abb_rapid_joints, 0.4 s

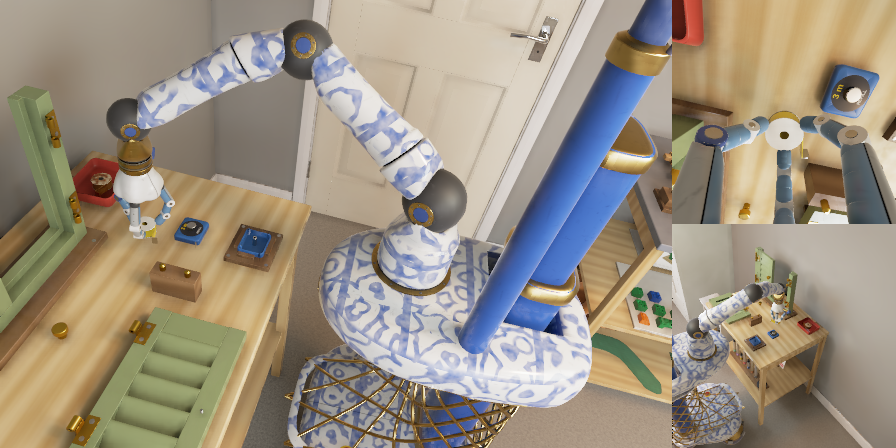R joints 25 54 43 82 -42 59 -135, 612 9 59, 2 -2 -100, -95 31 -3, 40, tips 0 -28 146, 25 14 146, -23 13 146. Torso joints 495. Base. Camera 192 709 823, 3 -73 -68, -97 -17 14
MoveAbsJ [24.7,54.3,42.9,81.8,-41.6,58.8,-134.6], vmax, fine, tool0;
g_MoveTo 39.9;
Set_thumb [0.0,-28.4,146.2];
Set_index [25.0,14.4,146.3];
Set_middle [-23.0,13.4,146.3];
Set_torso [495.3];
Set_base [0.0,0.0,0.0];

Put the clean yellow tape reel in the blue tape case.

MoveAbsJ [35.7,38.8,45.2,108.0,-38.1,48.4,-125.4], vmax, fine, tool0;
g_MoveTo 25.1;
Set_thumb [0.0,-22.6,144.2];
Set_index [18.4,10.2,143.8];
Set_middle [-16.6,8.8,144.1];
Set_base [0.1,-0.2,0.0];
